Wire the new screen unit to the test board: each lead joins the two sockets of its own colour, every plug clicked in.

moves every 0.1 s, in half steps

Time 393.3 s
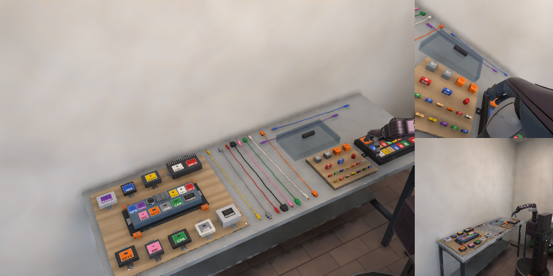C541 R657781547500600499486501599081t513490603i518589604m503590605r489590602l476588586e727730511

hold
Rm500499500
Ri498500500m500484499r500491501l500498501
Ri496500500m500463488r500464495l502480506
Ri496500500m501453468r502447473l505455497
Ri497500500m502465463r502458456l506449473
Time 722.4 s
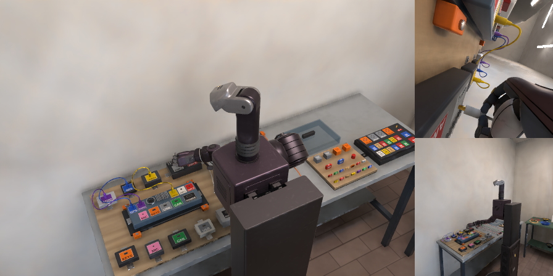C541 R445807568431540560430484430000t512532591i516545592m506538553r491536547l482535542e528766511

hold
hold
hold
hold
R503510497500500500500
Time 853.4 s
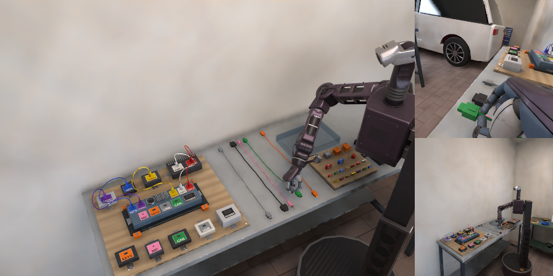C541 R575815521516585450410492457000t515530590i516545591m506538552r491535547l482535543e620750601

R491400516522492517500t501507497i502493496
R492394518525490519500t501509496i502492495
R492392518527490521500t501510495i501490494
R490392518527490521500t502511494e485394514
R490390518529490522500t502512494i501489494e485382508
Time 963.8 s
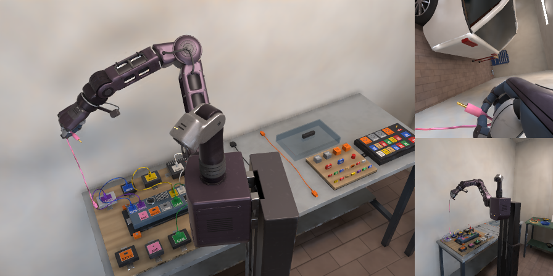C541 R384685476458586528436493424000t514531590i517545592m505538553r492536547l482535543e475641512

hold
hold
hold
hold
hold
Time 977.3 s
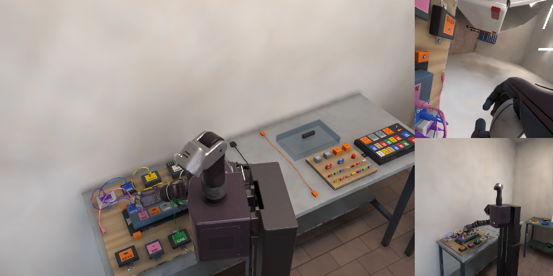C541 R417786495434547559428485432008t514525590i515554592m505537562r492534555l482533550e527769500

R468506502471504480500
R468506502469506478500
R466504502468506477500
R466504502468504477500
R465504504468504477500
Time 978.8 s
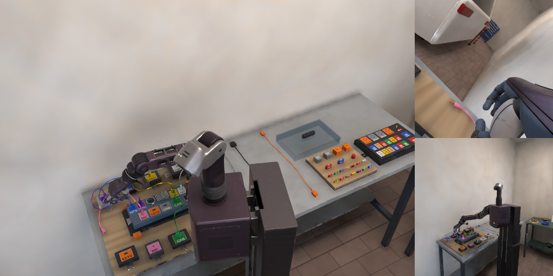C541 R394792497484599499411485458008t514524590i515554592m505537562r492534555l482533550e485755528

R465508504467506479500
R465508505468506477500
R467508506468504477500
R465510504467504479500
R466514502467506479500
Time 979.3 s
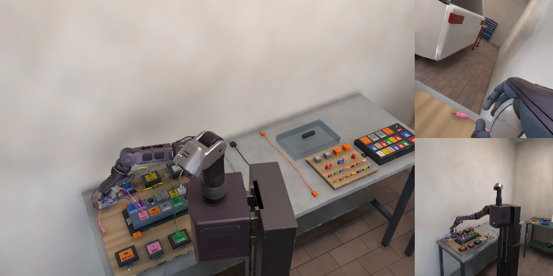C541 R386794498502596471407491466008t514524590i515554592m505537562r492534555l482533550e473755527

R465518504469506479500
R467528504469506478500
R468540502469504479500
R475568500476504484500
R484590499485504489500
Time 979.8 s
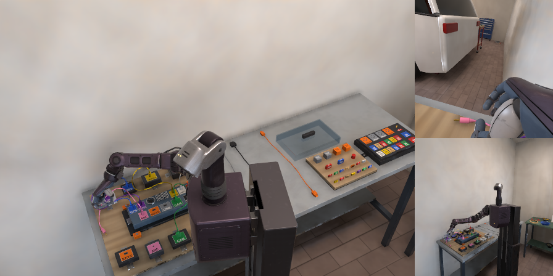C541 R379804498515584448404499470008t514524590i515554592m505537562r492534555l482533550e460762519

R494592498494502494500
R498576499
R500546500
hold
hold
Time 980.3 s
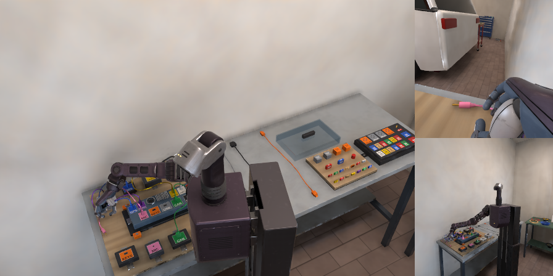C541 R378817498516583447404500471008t514524590i515554592m505537562r492534555l482533550e455767512

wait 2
R501500498
hold
R503498497
hold
R501500498
hold
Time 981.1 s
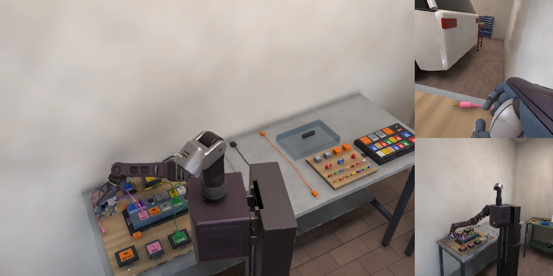C541 R379816498516583447404500471008t514524590i515554592m505537562r492534555l482533550e455767512

hold
R501474498
R501444498
R503422499
R503414499
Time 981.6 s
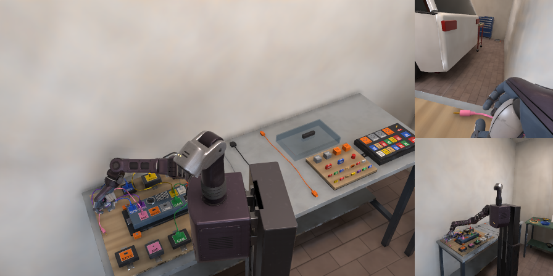C541 R378808498516583447404500471008t514524590i515554592m505537562r492534555l482533550e457765516

R501408498
R501410498
R501422498e503464528
R501436498e502464526
R501460498e501474517
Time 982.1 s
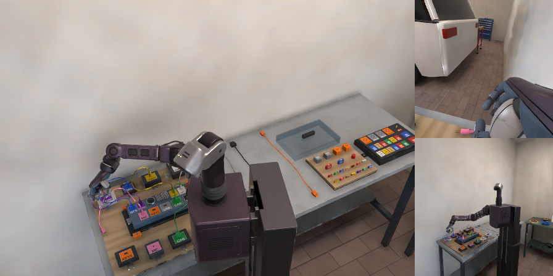C541 R379788498516583447404501471008t514524590i515554592m505537562r492534555l482533550e459756523

hold
hold
R499500497
hold
hold
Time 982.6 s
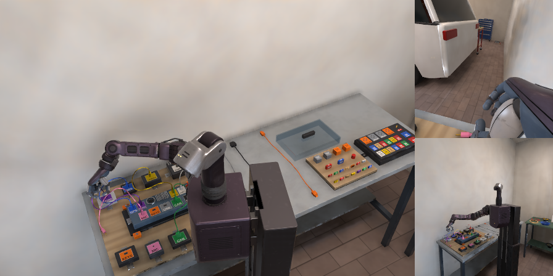C541 R378785498516583447404500471008t514524590i515554592m505537562r492534555l482533550e459755524

B503500500
B509500500
B513500500
B510500500
hold
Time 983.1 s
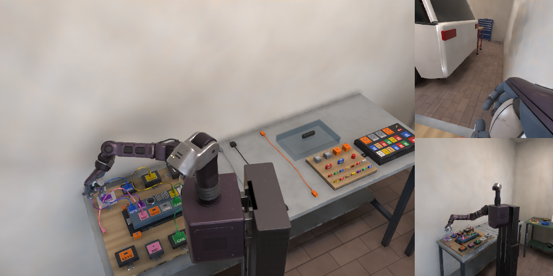C541 R374786498517583447404501471008t514524590i515554592m505537562r492534555l482533550e455755523

hold
R507498498
hold
hold
hold
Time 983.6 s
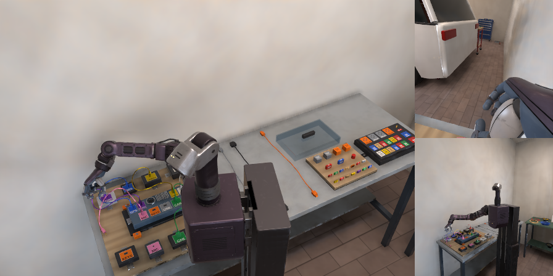C541 R374786498516583447404500471008t514524590i515554592m505537562r492534555l482533550e455755523

hold
hold
Re499504502
R501498498e499508504
Re500512506
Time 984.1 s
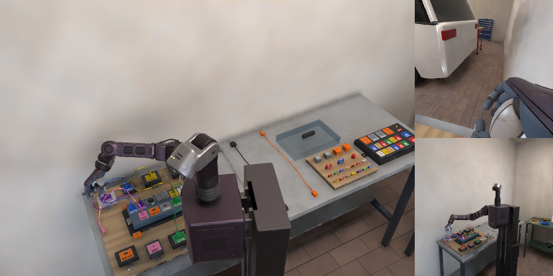C541 R375786498516583447404500471008t514524590i515554592m505537562r492534555l482533550e455756524

Re498516506
Re498520508
Re498524508
Re498526508
Re496526507
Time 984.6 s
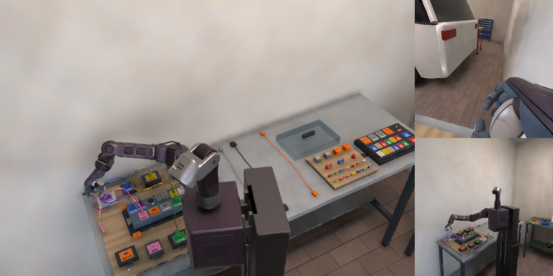C541 R375785498516583447404500471008t514524590i515554592m505537562r492534555l482533550e454761525

Re496526507
Re496524507
R501500498e496520505
R501502498e497516503
Re497510501
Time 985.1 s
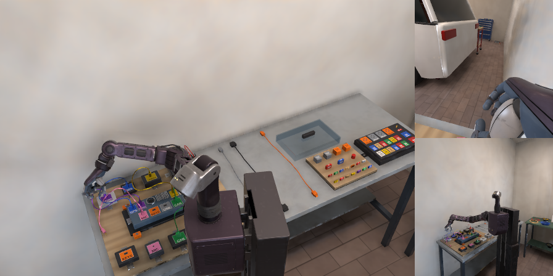C541 R375785498516583447404500471008t514524590i515554592m505537562r492534555l482533550e453766527

hold
hold
hold
Re503492505
Re506470514
Re510450522
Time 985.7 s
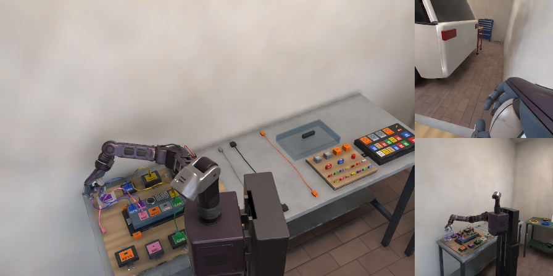C541 R374786498517583447404500471008t514524590i515554592m505537562r492534555l482533550e454764528

Re508444521
Re507450517
Re506456513
Re503460509
Re502466507
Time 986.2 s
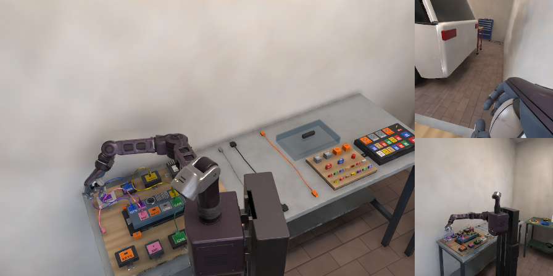C541 R375785498516583447404500471008t514524590i515554592m505537562r492534555l482533550e455752532

Re496468505
Re499472504
Re497474503
Re495476503
Re499480502
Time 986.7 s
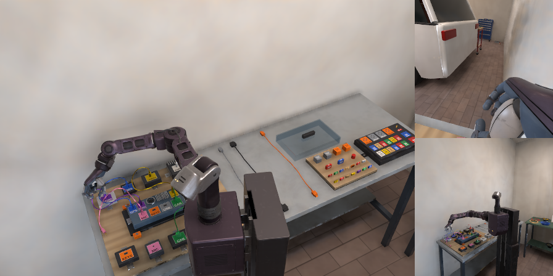C541 R374785498516583447404500471008t514524590i515554592m505537562r492534555l482533550e455745533

Re497480501
Re497480501
hold
hold
hold
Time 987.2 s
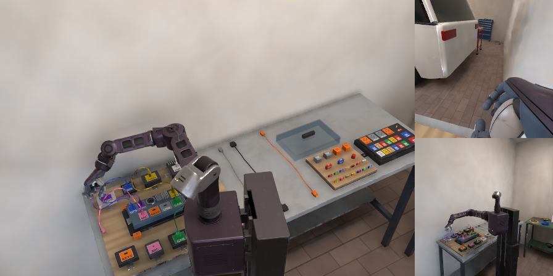C541 R375785498516583447404500471008t514524590i515554592m505537562r492534555l482533550e455742533

hold
hold
R496524494500492500500
R490552491500482500500
R483578486500474500500
R480590485500470500500
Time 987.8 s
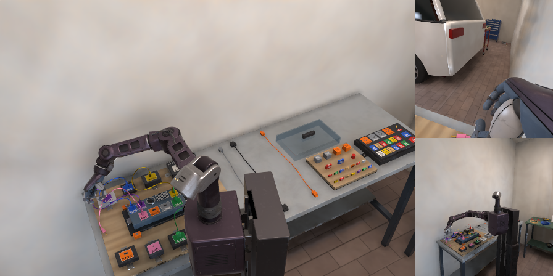C541 R373794497522583448408500462008t514524590i515554592m505537562r492534555l482533550e449746530

R480596483502468501500
R480596483502468501500
R483582486502472501500
R487564487500478500500
R494536494500488500500
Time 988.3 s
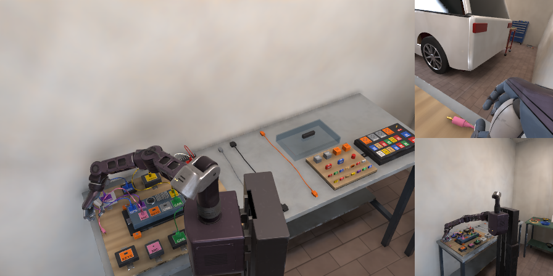C541 R369815494533583455420500440008t514524590i515554592m505537562r492534555l482533550e433758518

R499514496
hold
R501500498502500501500
R500500500
hold
